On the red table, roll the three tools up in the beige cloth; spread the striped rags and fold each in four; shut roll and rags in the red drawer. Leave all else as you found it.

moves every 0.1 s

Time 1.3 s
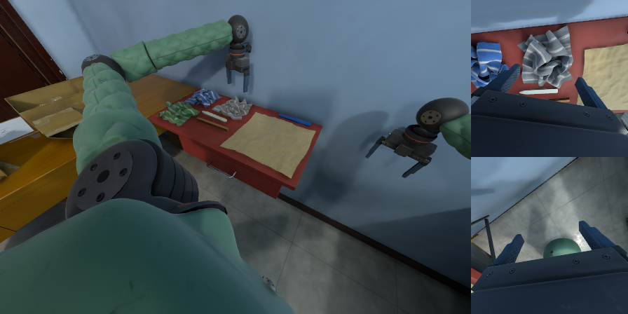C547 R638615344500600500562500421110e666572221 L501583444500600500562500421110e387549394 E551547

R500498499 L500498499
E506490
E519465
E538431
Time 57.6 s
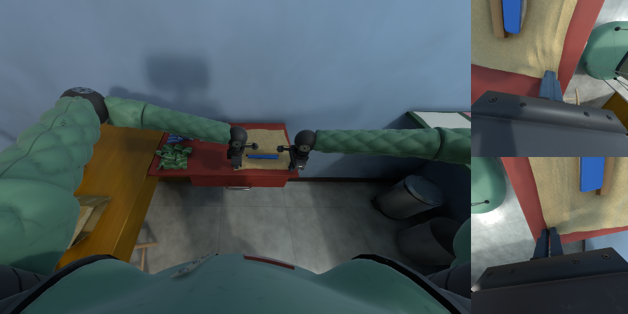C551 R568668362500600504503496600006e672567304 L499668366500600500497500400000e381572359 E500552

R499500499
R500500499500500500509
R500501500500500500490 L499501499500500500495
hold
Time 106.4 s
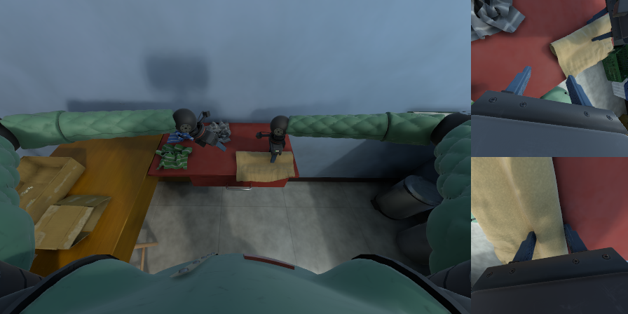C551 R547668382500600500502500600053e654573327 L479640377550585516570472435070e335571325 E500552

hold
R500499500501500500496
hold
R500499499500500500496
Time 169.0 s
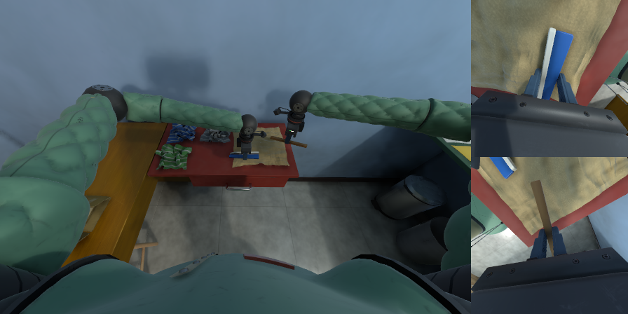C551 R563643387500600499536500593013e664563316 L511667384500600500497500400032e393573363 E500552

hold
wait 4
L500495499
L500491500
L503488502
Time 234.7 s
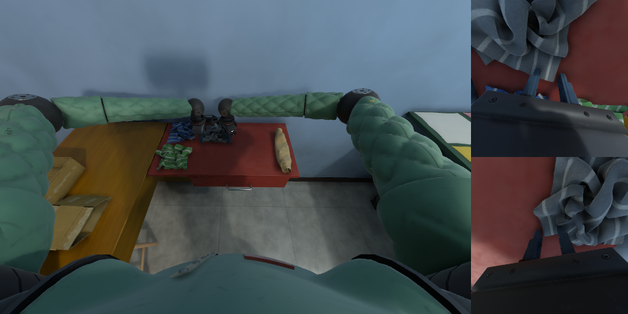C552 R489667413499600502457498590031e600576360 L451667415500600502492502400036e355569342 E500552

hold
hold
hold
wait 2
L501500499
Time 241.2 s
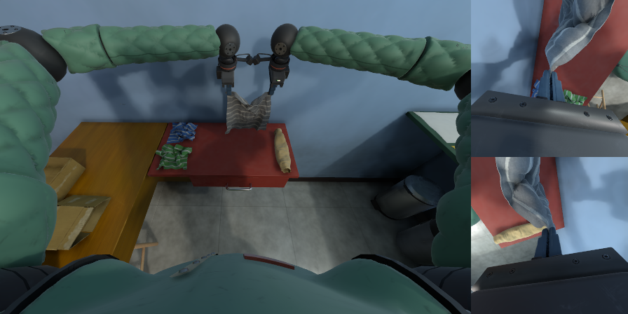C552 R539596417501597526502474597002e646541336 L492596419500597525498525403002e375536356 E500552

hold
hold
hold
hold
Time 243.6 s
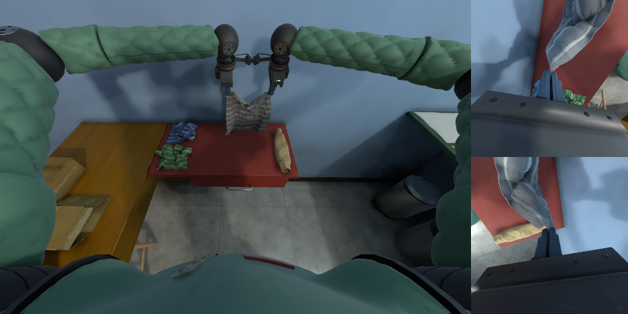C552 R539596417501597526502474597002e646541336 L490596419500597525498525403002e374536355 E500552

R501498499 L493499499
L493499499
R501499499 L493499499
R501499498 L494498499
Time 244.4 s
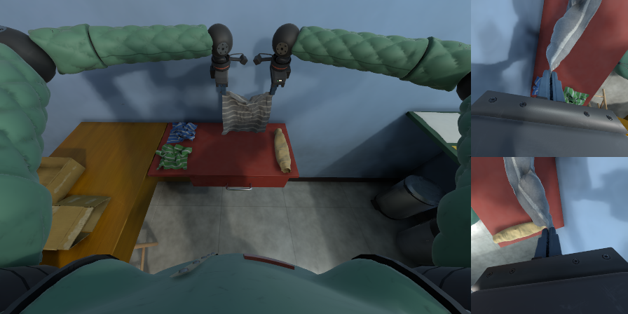C552 R540596417501597526502474597002e647541335 L486596419500597525498525403002e370536353 E500552

L493499498
R500499499 L493499498
R501499499 L494499499
R501498499 L494499499
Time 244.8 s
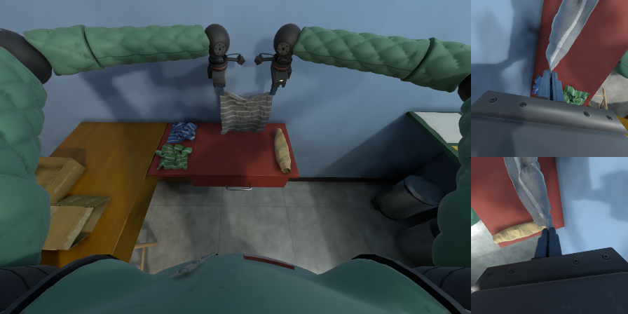C552 R541596417500597526502474597002e647542334 L483596419500597525498525403002e368536352 E500552

R501498499 L494498499
L493498498
R501498499 L493498498
R501498499 L493499499
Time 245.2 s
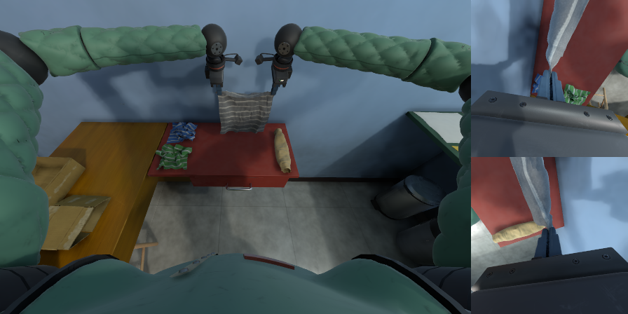C552 R542596417500597526502474597002e648542334 L481596419500597525498525403002e366536351 E500552

L494499499
R501499499 L494499499
L493498499
R501499499 L493498499
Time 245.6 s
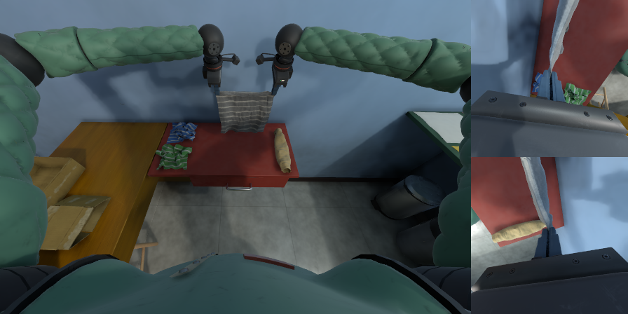C552 R542596417500597526502474597002e648542334 L478596419501597525498525403002e364536350 E500552

R501498499 L493498499
R499498499 L501499499
hold
hold
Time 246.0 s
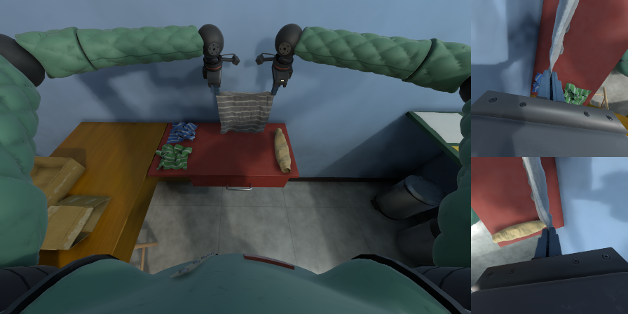C552 R542596417500597526502474597002e648542334 L479596419500597525498525403002e364537350 E500552

hold
R500498498
hold
hold
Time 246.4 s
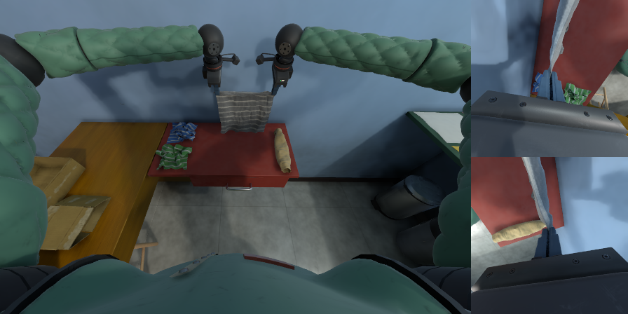C552 R542596417500597526502474597002e648542334 L479596419500597525498525403002e364537350 E500552

hold
hold
hold
hold
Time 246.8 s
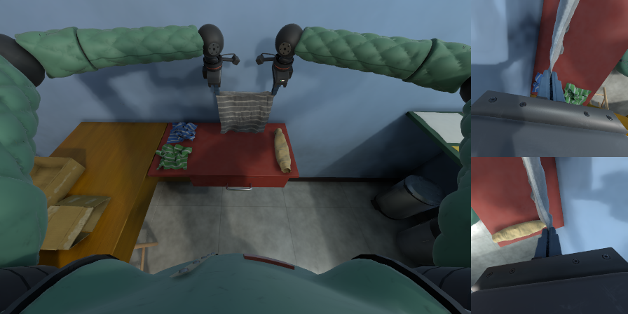C552 R542596417500597526502474597002e648542334 L479596419500597525498525403002e364537350 E500552

hold
hold
R500498505502501500500 L500498505502500500500
R501498512503501499500 L501498512504501500500
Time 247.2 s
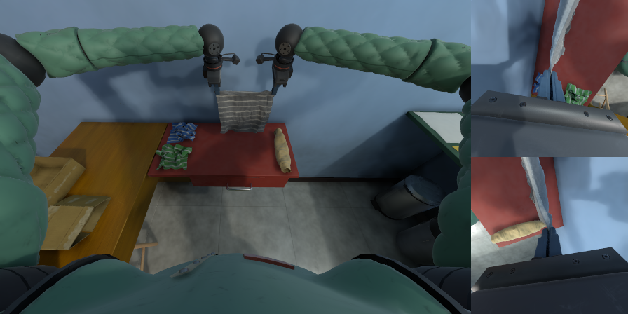C551 R542596419500596527503473596002e648542334 L479596421501596527498527404002e365537350 E500552

R501499520505500499500 L502499520506501500500
R501500526507500500500 L502500526508500500500
R502501529508500500500 L502500528509500500500
R502501529509500500500 L501500529509500500500e511504507
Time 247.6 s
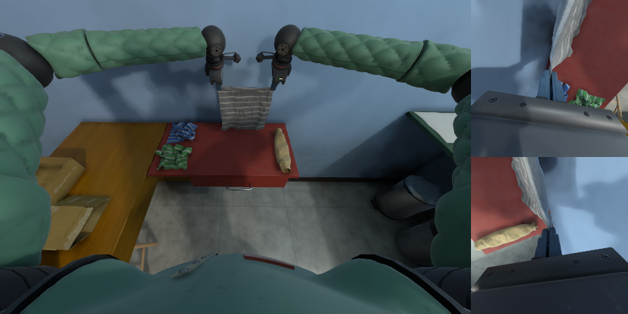C552 R543597430501593536503464593002e646543336 L480597431501593537497537407002e367538352 E500552

R501502528509500499500 L501501528508500500500e513504508
R500503527508500499500e489505509 L500502527508500500500e514507509
R500505527508500500500e488506510 L500505527508500500500e512511508
R499508524508500500500 L499509524508500500500e512512508
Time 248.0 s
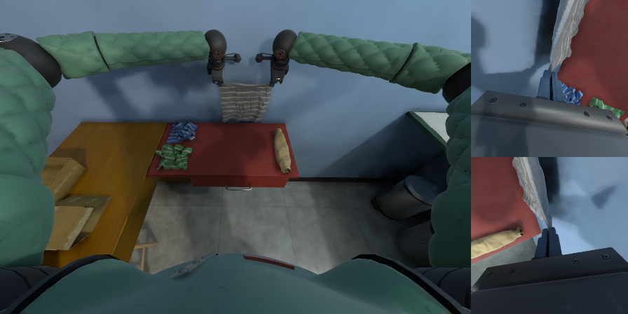C552 R544599442501589546502454589002e643545338 L481599444501589546497546411002e371539354 E500552

R499515513506500500500 L499516513507500500500e507515505
R499521501505500500500 L499521501505500500500e502517502
R500524492504500500500 L499523492504500500500e500518501
R499523487503500500500 L499522488503500499500e500517501
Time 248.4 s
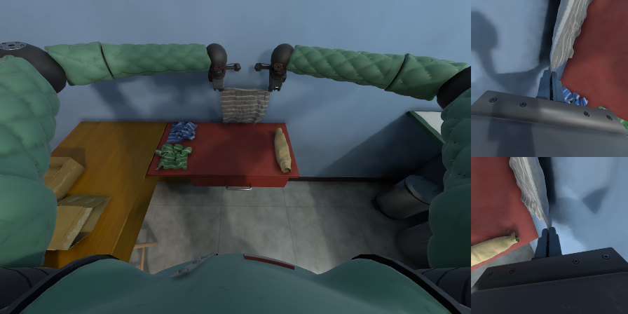C552 R544608442501586552502448586002e644549337 L481608444501585552497552415002e371543354 E500552

R499522485503500500500 L499523485503500500500e500516501
R499522484503500500500 L499523484503500500500e499517500
R499521483503500500500 L499522483503500500500e499516500
R500521482503500499500 L499522482503500500500
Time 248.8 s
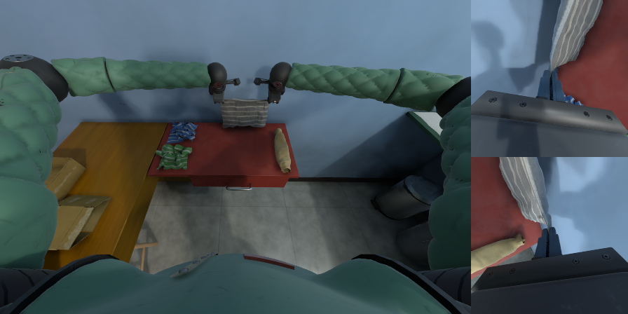C552 R544618436501583555502445583002e647554335 L481618438501583556498556417002e368549353 E500552

R500518482503500500500 L499518482503500500500
R499520480503500500500 L499519480503500500500
R499519481503500500500 L499519480503500500500
R499520481503500500500 L498520481503500500500
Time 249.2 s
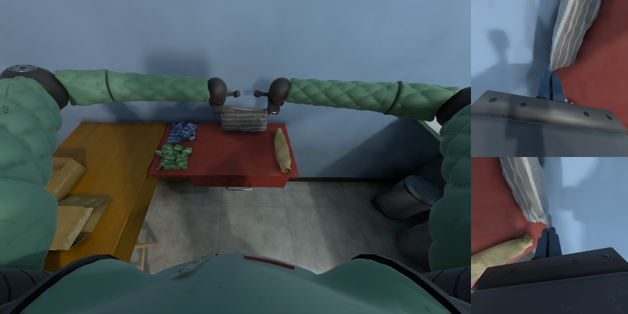C552 R544627429501581559502441581002e649559333 L480627430501581559498559419002e365554351 E500552

R499519481504500500500 L499520481503500500500
R499519481504500499500 L499519481503500500500e500515499
R499519481504500499500e500512498 L499519481504500500500e499514499
R499518481504500500500 L499519481504500500500e498514498
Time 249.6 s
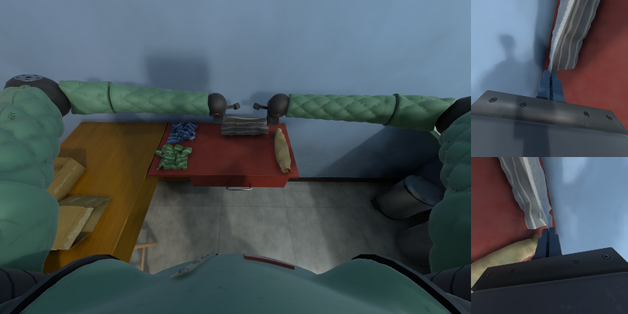C551 R543635421502578563502437578002e651564330 L480635423501578563497563423002e363559350 E500552

R499518481504501500500 L499519481504500500500
R500518480503500500500 L499518480504500500500
R499518479504500500500 L498518479504500500500
R499516479504500500500 L499517479504500500500
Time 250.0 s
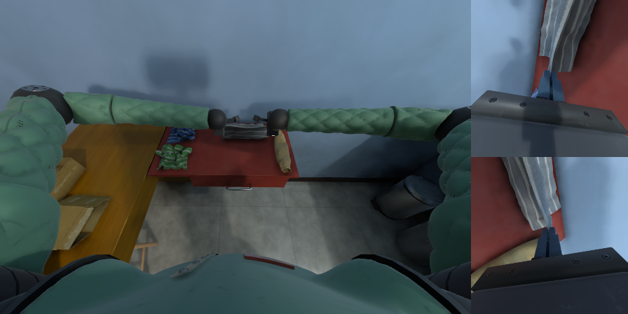C551 R543643413502574567502433574002e654570327 L480643415502574567498567426002e362566348 E500552

R499517479504500500500 L499517480504500500500
R500517479504500500500 L499517479504500500500
R500517478504500500500e500514497 L499516479504500500500e501514497
R499516479504500499500 L499516478504500500500
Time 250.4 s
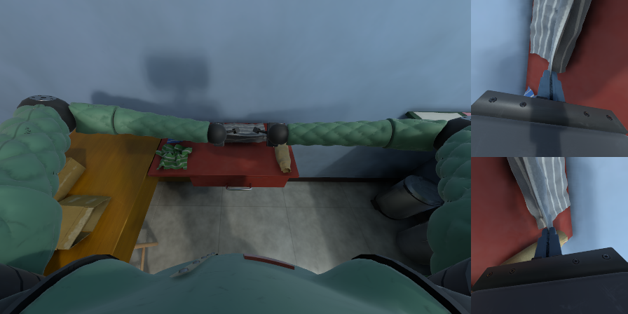C551 R543651405502570571502429570002e655576324 L480651407502570571498571430002e361572347 E500552

R499516478504500499500 L499516477505500500500
R499514478504500500500 L499515478505500500500
R499514476505500500500 L499514477504500500500
R499512476505500500500 L499513476504500500500e501515497
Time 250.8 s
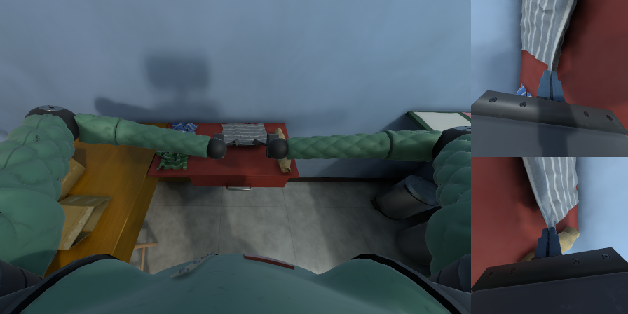C551 R542657396502566575502425566002e656582321 L479657398502566575498575434002e360579345 E500552

R499511475 L499511475504500500500e500513497
R500510474502500500500 L499510474e501513497
R499509473502501500500e500509496 L499509473502500500500e501513497
R499508473502500499500 L499508474
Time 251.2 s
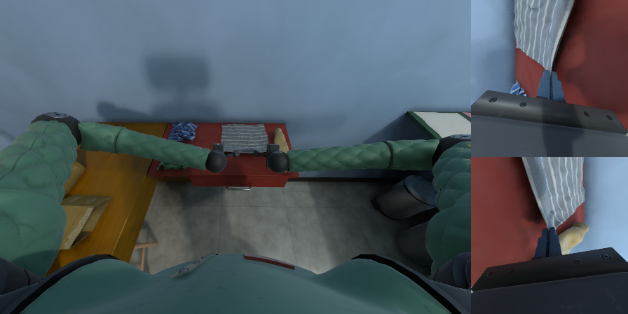C551 R542662385502563577502423563002e657587318 L479662387502563578498578437002e360584344 E500552

R499507473502500499500 L499508472501500500500
R499506474 L498506473501499500500
R500504477 L499504477502499500500
R500502483501500500500 L499502484e501506499
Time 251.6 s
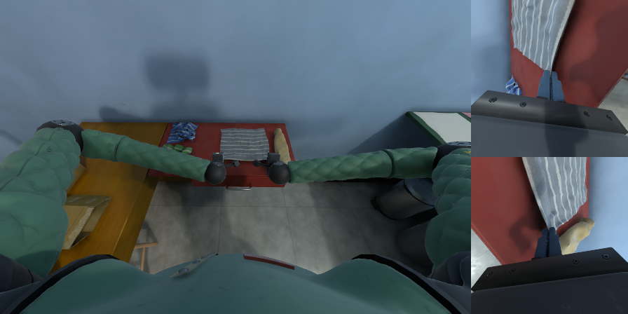C551 R542664375502562578501422562002e658591315 L479665377502561579498579439002e359589342 E500552

R500500491 L499501492e501499502
Le501498502
L499499499500500500500
hold
hold
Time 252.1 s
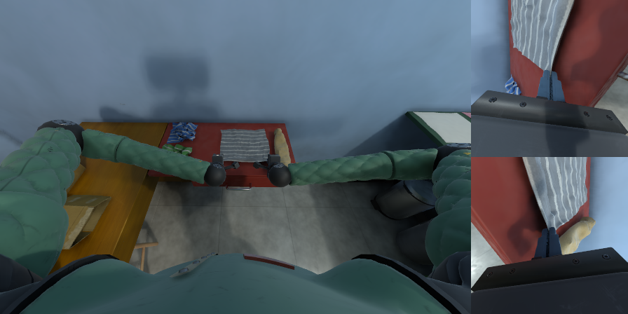C551 R542665374502562579502421562002e659591314 L479665376502561579498579439002e360589342 E500552

R499499499500500500513 L500498499500500500513
hold
hold
hold
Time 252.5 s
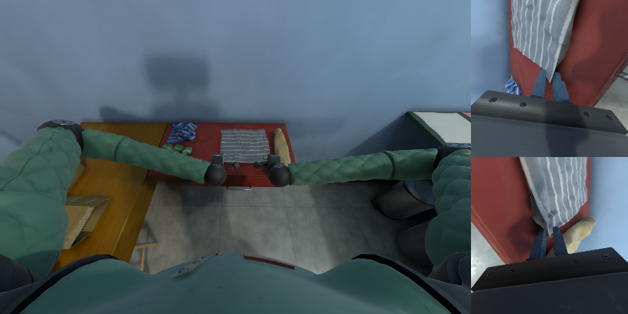C551 R542665374502562579502421562015e659591314 L479665376502561579498579439015e360589342 E500552

hold
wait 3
R499495492 L499497493
R499492485500500500505e500498500 L499493486500500500506
R499487479e502495500 L499487479
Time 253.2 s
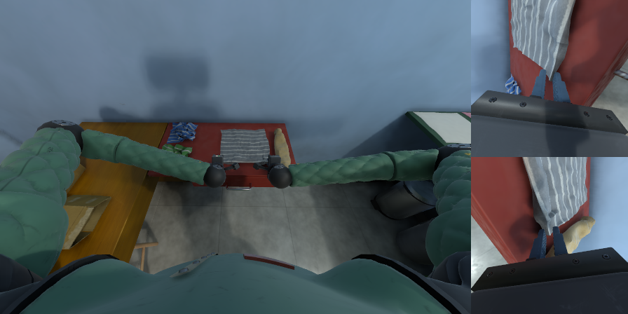C551 R542664371502562578502422562015e659591314 L479664373502562579498579438015e359589341 E500552

R500482479498500500509e502492500 L499483479498500500509
R500480486492500500500e504487501 L498481486492500500500
R501481498487500500504 L497481497486500500504
R501481506484501500500 L496481505484500500500
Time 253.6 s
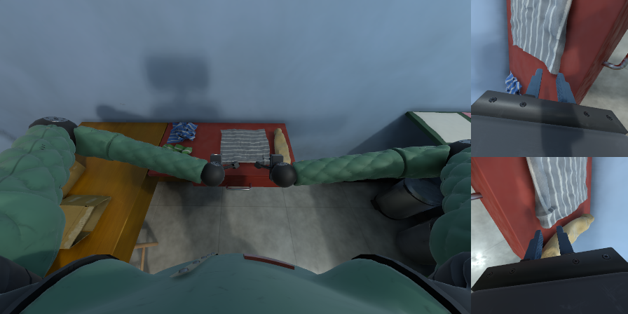C551 R542657367502569572502428569028e661586314 L478657368502569572498572431028e357585342 E500552

R501481508483500500503 L496480509483500500503
R502481510483500500500 L495481511483500500500
R503481513483500500504 L494480513483500500504
R502483514484500500500 L494483514484500500500e496475502
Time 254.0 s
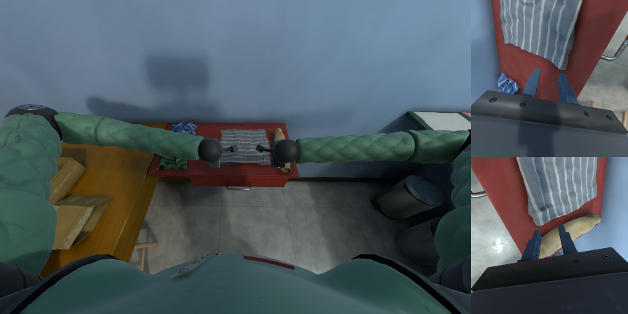C551 R543649371502585553502447585035e662576316 L476649373501585553497553415035e353574341 E500552

R502484515484500500500 L495485515484500500500e500476504
R502486518484500500500 L496487519485500500500
R503487524485500501500 L496488523485500500500
R503490526486500500500e490486515 L496489526486500500500
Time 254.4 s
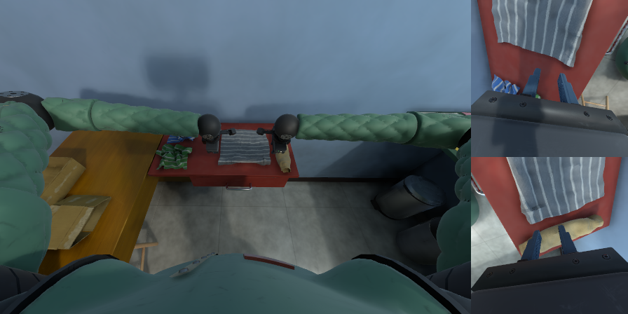C551 R544644379501594533503467594035e661568320 L475644381501594533497533406035e353565343 E500552

R503490528488500500500 L497490528488500500500
R502491529489500500500 L498491530490500500500
R502493530490500500500 L498493530490500500500
R502494531491500500500 L498494531491500500500
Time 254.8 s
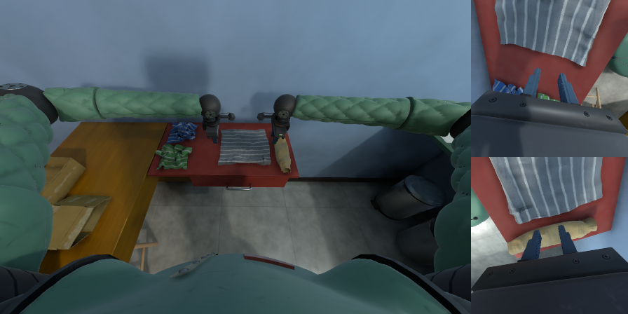C551 R546641391501599516503484599035e656564325 L474641393500599517497517402035e356562345 E500552

R502494532492500500500 L497495532491500500500
R502495532492500500500e480498520 L498495531492500500500e519499513
R502496530492500500500 L499496530492500500500
R501497525494500500500 L499497525494500500500
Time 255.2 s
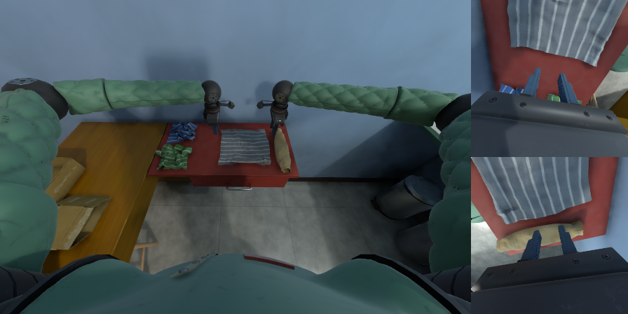C551 R547640405500600504503496600035e650563332 L474640407500600504497504400035e362561349 E500552

R501498517496500500500 L499498517496500500500
R500498508 L499498508
L499498502
hold
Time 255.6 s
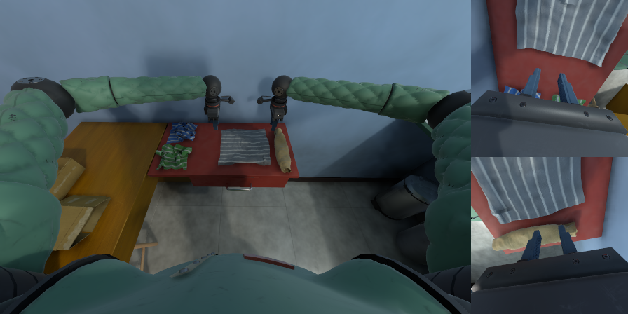C552 R548639409500600500503500600035e648563334 L474639411500600500497500400035e364561350 E500552

hold
hold
R500499500
hold
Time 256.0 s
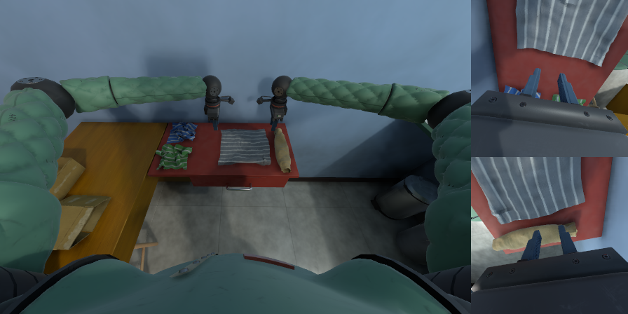C552 R548640409500600500503500600035e648563334 L474639412500600501497501400035e364561350 E500552

hold
R498500504 L501500503
R496502510500499500500 L502502509
R493505518499498500500 L504505517
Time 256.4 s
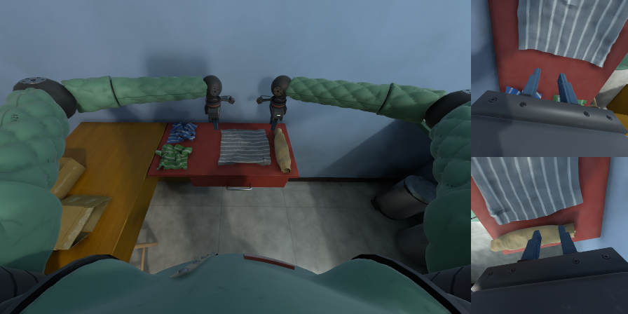C551 R547640412500600500502500600035e646564335 L474640414500600501497501400035e366562351 E500552

R492507522499498500500 L505508522499500500500
R493510524500498500500e477506518 L505510523e523507512
R493511523500497500500 L505511522500501500500
R493511522500497499500 L504511521
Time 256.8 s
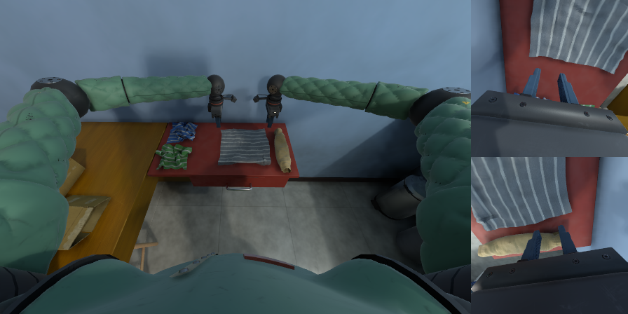C552 R544644421500600499499501600035e639565340 L476645423500600499496499400035e372563354 E500552

R493514520500496499500 L505514519500501500500
R494517519500496500500 L505517518
R495520517500497500500 L504520516
R495522513500496500500 L503522513500501500500
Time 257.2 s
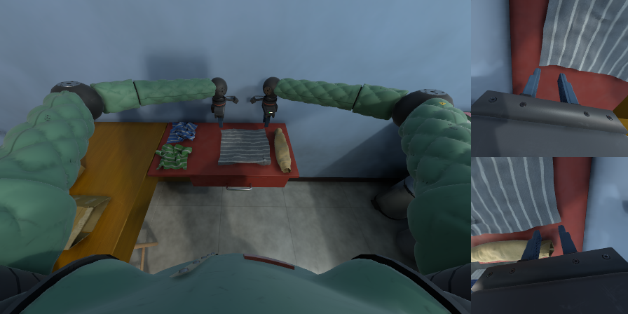C552 R542652430500600498494502600035e632569345 L479652431500600499496499400035e379568357 E500552

R496524510500496500500 L502523509e519515506
R498525505500497500500 L501526504
R499525501 L500525501
R499521499501499500500e487514505 L499521499
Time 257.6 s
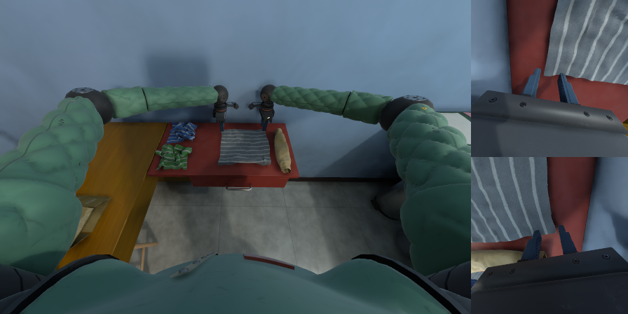C552 R541663433500600497489503599035e628575346 L479663433500600498495498400035e383573358 E500552

R499514500e488510505 L500514499
R500506499e491506504 L500507499
Re491507504
hold
